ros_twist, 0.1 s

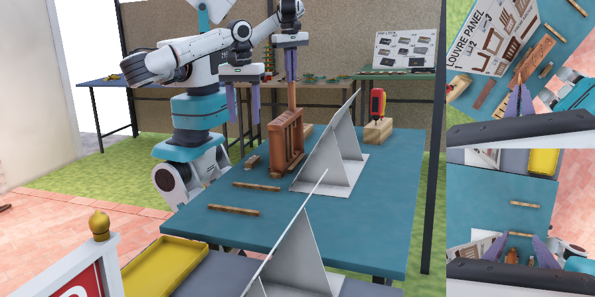R 376 -311 263, 0 1 -100, -100 -5 0, 66. L 377 89 317, 0 -1 -100, -67 -74 0, 6. Base. Camera 942 -1405 577, -48 82 -31, 87 49 -8

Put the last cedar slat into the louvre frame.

right_twist: {linear: {x: 0.000, y: 0.000, z: 0.000}, angular: {x: 0.00, y: 0.00, z: 0.00}}
right_gripper: {position: 0.066}
left_twist: {linear: {x: 0.001, y: 0.000, z: -0.203}, angular: {x: 0.00, y: 0.00, z: 0.00}}
left_gripper: {position: 0.000}
cmd_vel: {linear: {x: 0.000, y: 0.000}, angular: {z: 0.00}}
